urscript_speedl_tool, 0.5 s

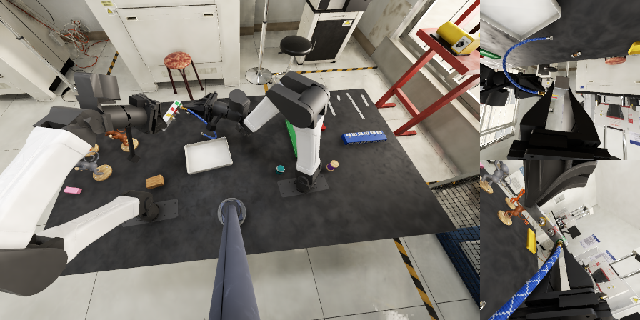R -191 425 426, -97 -15 20, 19 -96 21, 11. L -270 435 360, 34 63 70, -87 -7 48, 21. Camera 625, 0 89 46, 100 0 0

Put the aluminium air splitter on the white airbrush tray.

speedl(in_tool([0.003, 0.008, -0.001, -0.04, 0.01, -0.01]), a=5) # right
rq_move(146) # right
speedl(in_tool([0.000, 0.000, 0.000, 0.00, 0.00, 0.00]), a=5) # left
rq_move(216) # left
